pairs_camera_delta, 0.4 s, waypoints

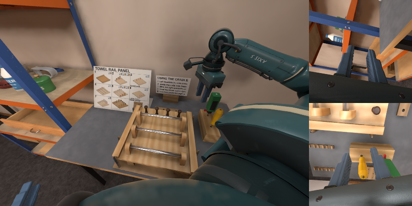R 202 -29 450, 0 77 64, -12 -64 76, 36. L -399 276 337, -35 -59 73, 2 77 63, 24. Base. Head -35 40. Camera 540, 0 -77 -64

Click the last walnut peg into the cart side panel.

done
